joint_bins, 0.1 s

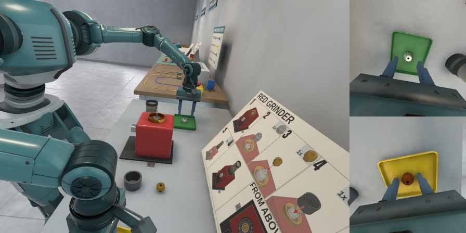R joints 81 59 -99 80 -92 72 -160, 498 -394 20, 1 0 -100, 4 -100 0, 48. L joints 97 31 -120 70 -75 67 131, 566 230 55, 1 0 -100, -99 -12 -1, 50. Torso joints 374. Base. Camera 624 -562 408, -12 89 -43, 98 19 11

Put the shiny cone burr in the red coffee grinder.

128 128 128 128 128 128 128 112 124 127 128 126 127 125 128 116 128 128 128 128
